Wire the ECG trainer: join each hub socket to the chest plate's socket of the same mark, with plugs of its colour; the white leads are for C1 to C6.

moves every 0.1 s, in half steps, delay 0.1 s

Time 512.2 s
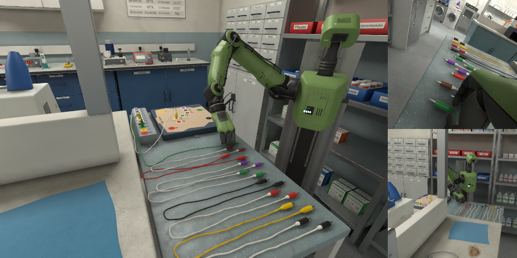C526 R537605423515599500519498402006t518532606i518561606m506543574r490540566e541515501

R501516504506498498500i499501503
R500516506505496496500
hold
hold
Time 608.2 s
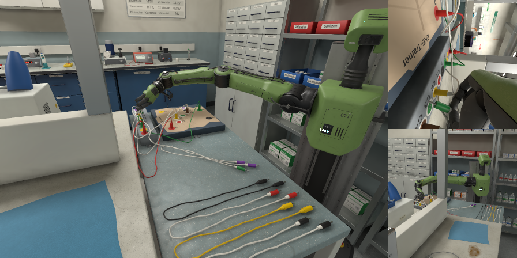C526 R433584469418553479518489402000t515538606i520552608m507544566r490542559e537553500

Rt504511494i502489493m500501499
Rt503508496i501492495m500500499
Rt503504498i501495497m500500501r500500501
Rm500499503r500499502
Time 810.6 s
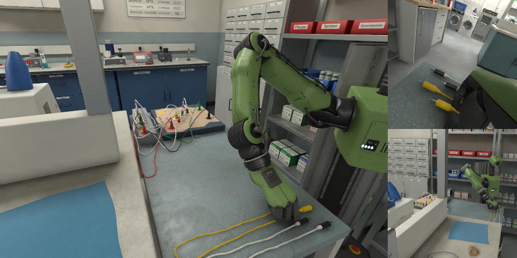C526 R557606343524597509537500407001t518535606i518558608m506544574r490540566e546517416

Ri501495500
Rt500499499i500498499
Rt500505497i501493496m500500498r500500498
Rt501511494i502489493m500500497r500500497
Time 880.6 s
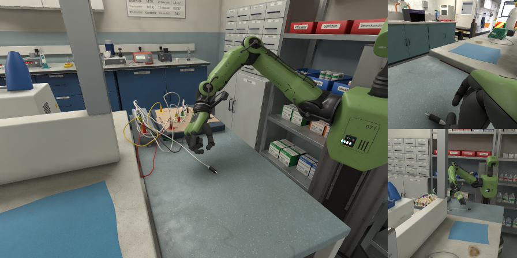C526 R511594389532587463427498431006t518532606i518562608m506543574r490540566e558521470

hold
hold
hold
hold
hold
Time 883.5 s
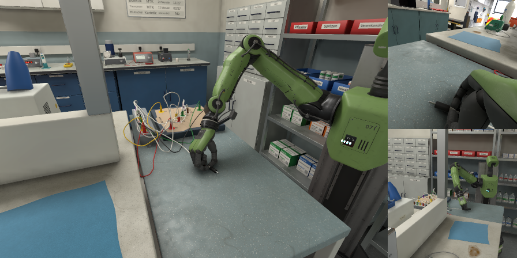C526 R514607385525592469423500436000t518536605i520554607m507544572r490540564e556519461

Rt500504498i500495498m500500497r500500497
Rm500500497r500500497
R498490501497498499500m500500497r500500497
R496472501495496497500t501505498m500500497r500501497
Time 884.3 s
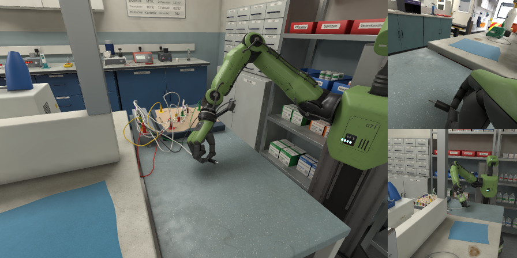C526 R511597385524592468427495432000t518537606i519553607m507544565r490541557e558516464

R458424514499480530500i501494497m500501499r500501499
R454424515503484535500
R452430516503486535500
R451434516505488534500
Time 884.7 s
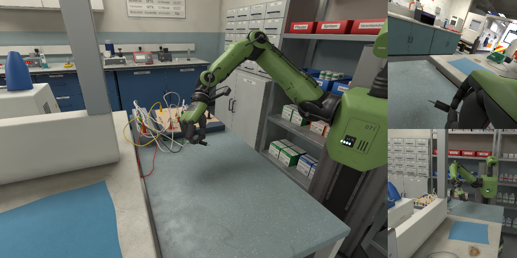C526 R502582388508595470440481422000t518537606i519553607m507544563r490542556e562515467

R449434517507490535500
R448434515509492535500
R450438514509494535500
R450442514511494532500
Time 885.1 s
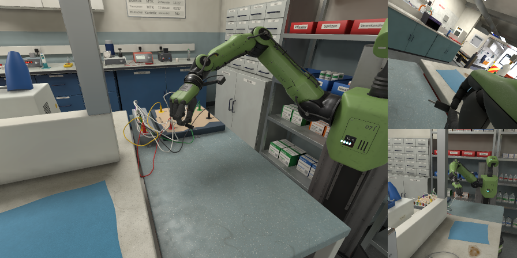C526 R491568392485596475453471417000t518537606i519553607m507545563r490542556e564511466

R462456512508496525500
R481478506
R494494500501500504500
hold
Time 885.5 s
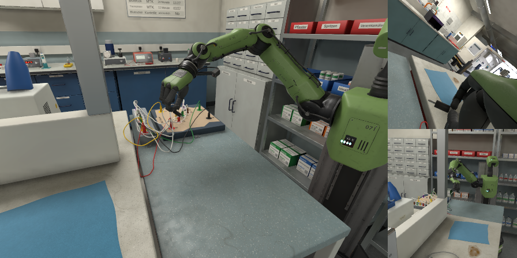C526 R482559395470593480460468414000t518537606i519553607m507545563r490542556e565510464

hold
hold
hold
R502502499
hold
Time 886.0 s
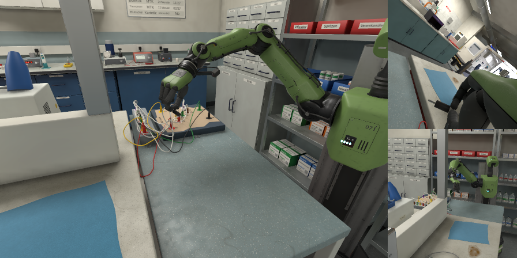C526 R482559395469593480460469414000t518537606i519553607m507545563r490542556e565509464

hold
hold
B500500496
B498500486
B495500469
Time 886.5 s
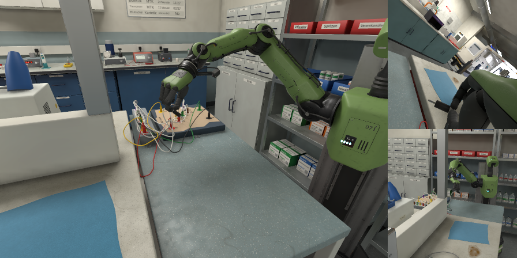C526 R482559395469593480460469414000t518537606i519553607m507545563r490542556e565510464

R501498504 B491500453
R502498506498500501500 B489500440
R501498504 B488501432
B488501427
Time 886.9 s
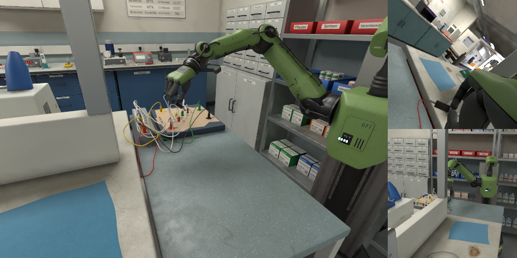C526 R484559418467593484450468419000t518537606i519553607m507545563r490542556e574510477

R500500500 B487501427
B488501431
B489501439
B491500451
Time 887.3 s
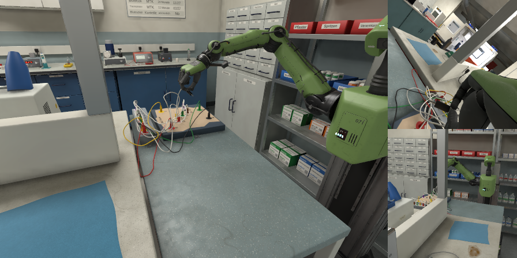C526 R491559454465593490436468430000t518537606i519553607m507545563r490542556e594510497

B494500466
B497500482
R496500495
R498500494
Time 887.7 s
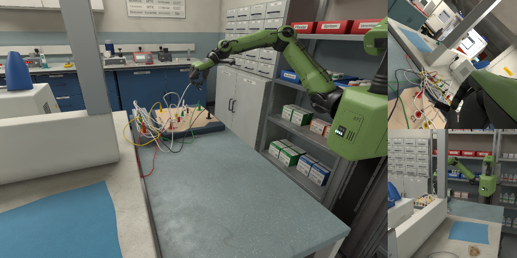C526 R501559478463593495428468439000t517537606i519553607m507545563r490542556e606510506

hold
hold
hold
hold
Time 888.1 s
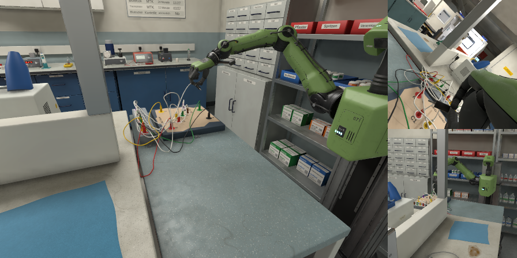C526 R501559478464593495427468439000t517537606i519553607m507545563r490542556e605510505

R487504519510498511500
R474508538519494521500
R467514548525494525500
R469516548527496525500
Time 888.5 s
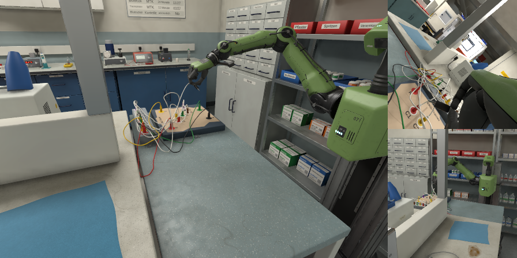C526 R498560482457590500431467435000t517537606i519553607m507545563r490542556e605511507

R470516543528498522500
R469516542528500522500
R471520541530502522500
R473524540532502519500
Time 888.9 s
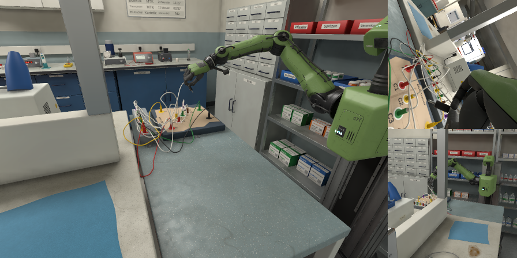C526 R491563492442580516438470428000t517537606i519553607m507545563r490542556e603515509

R476528535533504517500
R477530533533504517500
R481538527534506514500
R486542521533506512500
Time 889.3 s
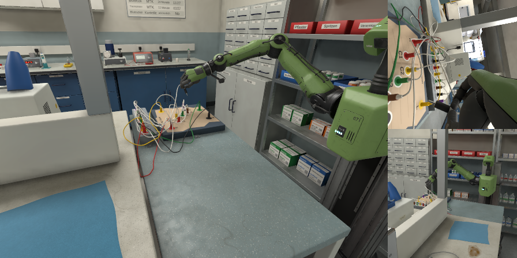C526 R486568501433566535440479423000t517537606i519553607m507545563r490542556e601518510

R491548511528506508500
R496546506520506504500
R498528501
R498510501
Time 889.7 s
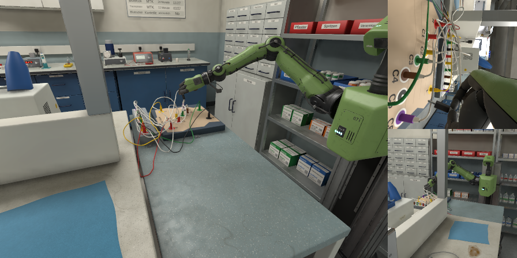C526 R484577504431553550437491423000t517537606i519553607m507545563r490542556e597521510

hold
R500500500500500500500
hold
hold
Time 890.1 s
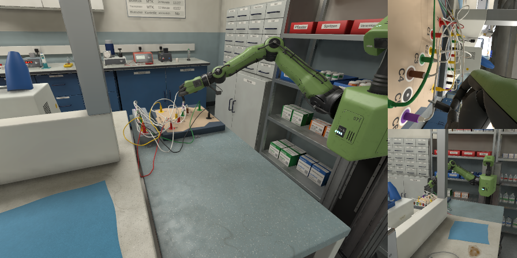C526 R483578505432552551437492423000t517537606i519553607m507545563r490542556e596521509

R507516496501500497500
R512532492503498497500
R508536493503500497500
R504528499501504497500
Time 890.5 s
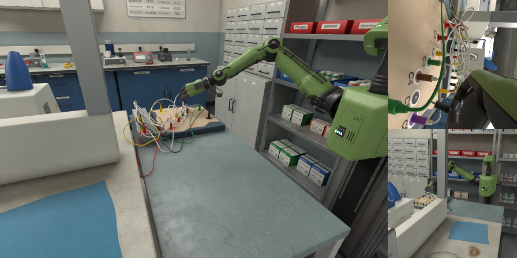C526 R485582504432553551437494422000t517537606i519553607m507545563r490542556e596522510

R500520500
R500514500500504500500
hold
R499504498
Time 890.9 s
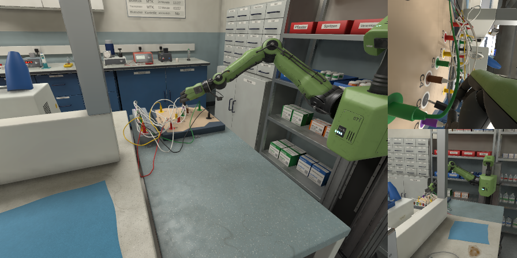C526 R485586504434553553435495424000t517537606i519553607m507545563r490542556e594523509

R500506500500502500500
R500508500
R500508500500502500500
R500506500
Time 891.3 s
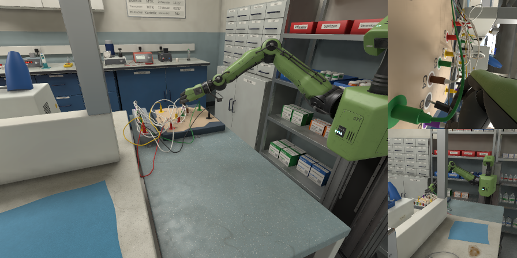C526 R485587504434553554434495425000t517537606i519553607m507545563r490542556e593524509

R500506500
Rt501508496i501493496r500501500
R501506497t502510495i502492495
R505506496t502511494i502490494
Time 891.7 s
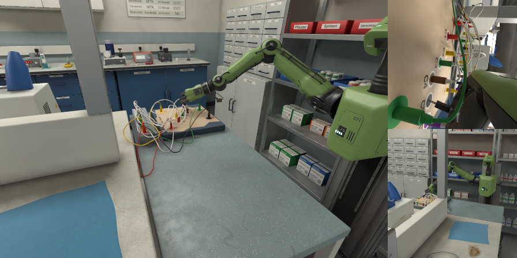C526 R485588504435553554434495425000t517537606i519553607m507545563r490543556e593524508

R508504493t502512493i500489493
R510498492500498500500t502508496i497494496m500501499
R511498490500496500500t502506497i499494497
R511500490500496500500
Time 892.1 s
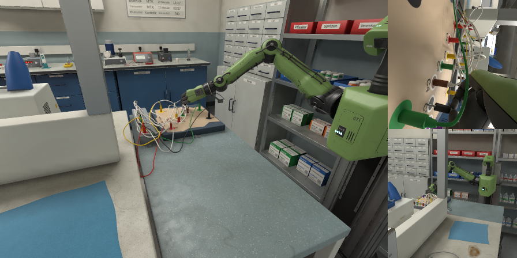C526 R487588503434553553435495425000t516537606i519552607m507545563r490543556e594524509

Ri501494497
R503500497
hold
hold
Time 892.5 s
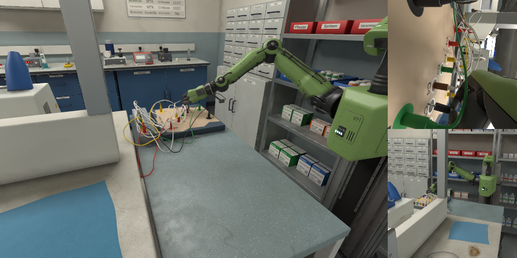C526 R488588501433553552436495424000t516537606i519552608m507546562r490543556e595524510

hold
hold
hold
R501500502
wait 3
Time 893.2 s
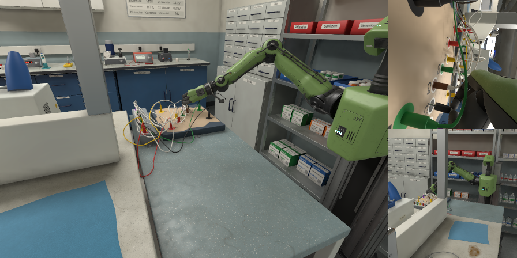C526 R488588502433553552436495424000t516537606i519552608m507546562r490543556e595524510

R503498503492510507500
R507494508482520514500
R510492511478524518500
R506492513480522517500
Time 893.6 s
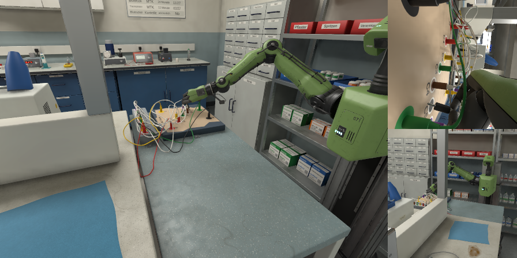C526 R489588502435553554431487429000t516537606i519552608m507546562r490543556e596524511

R493492511487516511500
R478492509495508504500
R471496507501506502500
R475502506
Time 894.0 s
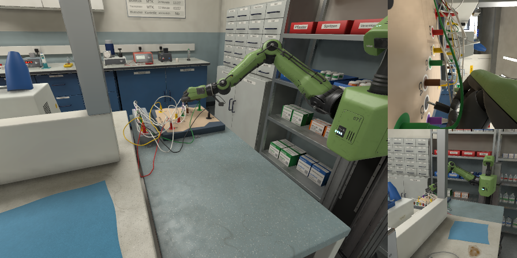C526 R487586505437554556425475439000t516537606i519552608m507546562r490543556e595524510

R487504504
R494502502500502500500
R500502500
hold
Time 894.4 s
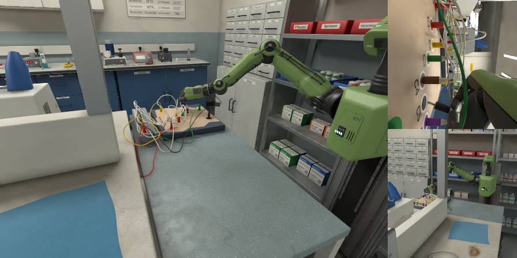C526 R484587506438553558423475441000t516537606i519552608m507546562r490543556e591524507

hold
hold
hold
R503500495507494496500
R504498492514488491500
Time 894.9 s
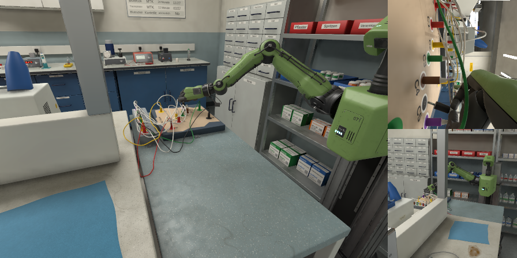C526 R484587506438553558423475441000t516537606i519552608m507546562r490543556e591524507

R503498495511490494500
hold
hold
R500500500
R501502502499500498500
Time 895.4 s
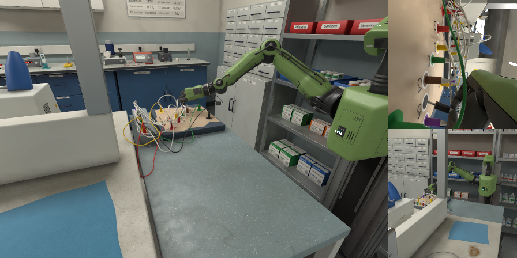C526 R485587505437552558426482435000t516537606i519552608m507546562r490543556e592524507

R501504502
R500506500
R500508500500502500500
R500508500
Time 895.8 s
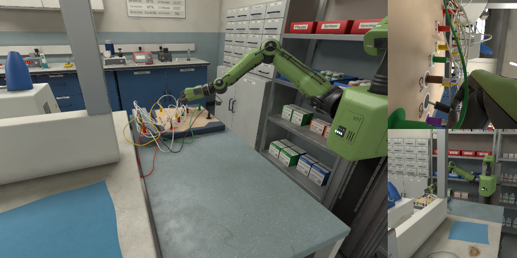C526 R485588505437552558426482435000t516537606i519552608m507546562r490543556e592524507

hold
hold
R501502497t502509496i501493496
R503502495t503510495i502491495
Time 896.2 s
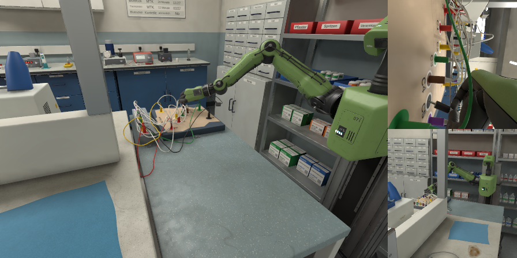C526 R485588506438552558425482436000t516537606i519552608m507546562r490543556e591524507

R506500494500498500500t503512494i502490494
R508500491t503513493i502489493
R509502489500498500500t504514492i503487492
R510502486500498500500t504515491i503486491
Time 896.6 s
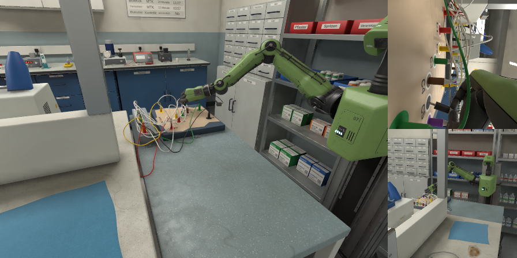C526 R486588505437552558426482436000t516537607i520552608m507546562r490543556e592524508

R513504487500496500500
R513504487
hold
hold
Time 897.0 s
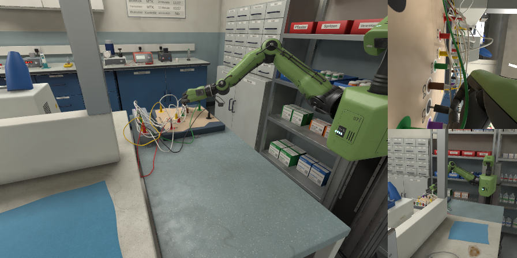C526 R488588502436552557427482434000t515537607i519552608m507546562r490543556e593524508

hold
R502504499
hold
hold
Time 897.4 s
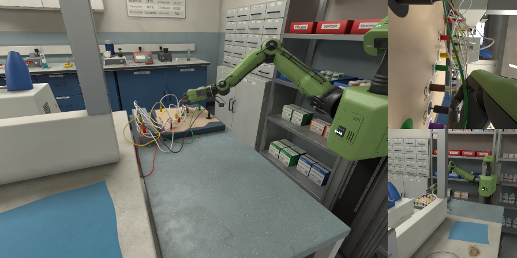C526 R488588502436552557427482434000t515537607i519552608m507546562r490543556e594524509

hold
hold
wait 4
R500506500
R500510500499502498500
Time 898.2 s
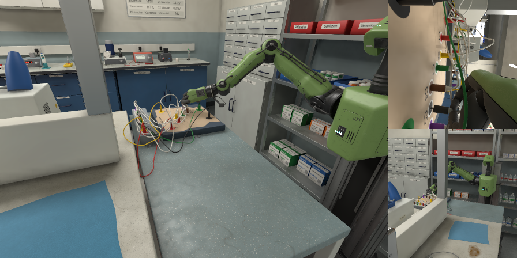C526 R488588502436552557427482434000t515537607i519552608m507546562r490543556e594524509

R501516497
R502518499499502498500
R500522500499502498500
R500522500499502498500
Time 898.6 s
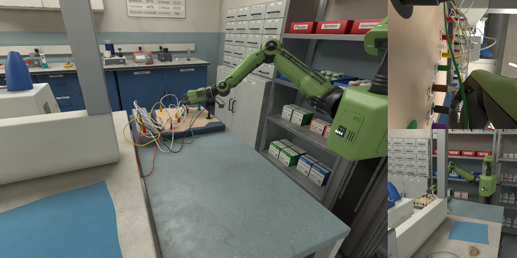C526 R488590502437552558426482435000t515537607i519552608m507546562r490543556e592524508

hold
R502518499
hold
hold
R502508499t505514492i503488492m500499501r500499501
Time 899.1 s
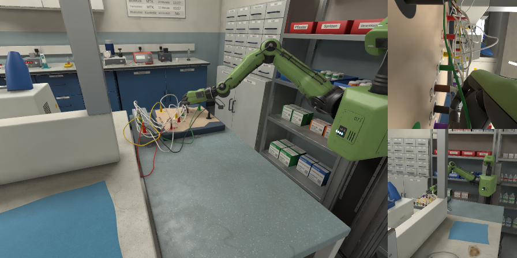C526 R488590502437551559425481436000t515537607i519553608m507546562r490543556e591524507

R504500499499496498500t504506496i501496496m500500502r500498504
R504498499t503498500i499506499m500499506r500499505
R503494497500498500500t503494501i499509500m500499507r500498507
R511476490495498504500i499509501r500499507
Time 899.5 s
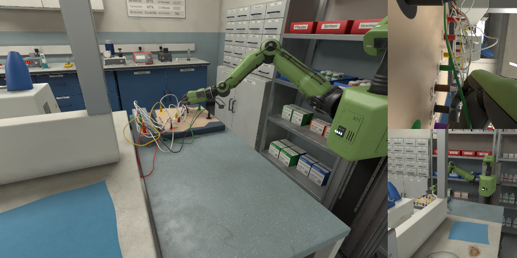C526 R488590502437552557426482435000t516537606i519556607m507544566r490542560e593524508

R520454483488496508500t501495500
R523436486484490509500t500499499i500501500m499500505r500500502
R519428494483484506500
R515436501481476500500m500500502
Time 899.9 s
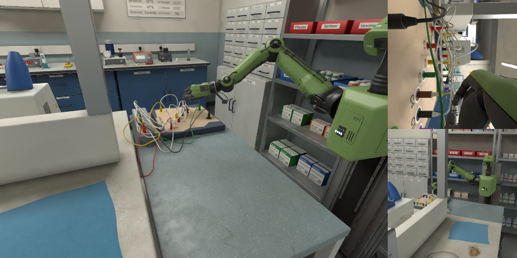C526 R492580499432554549430473434006t518531606i518563608m506544573r490541566e599523513

R512450505482470495500m500500501
R513460506484468495500
R515464508487468494500
R516468511491466492500
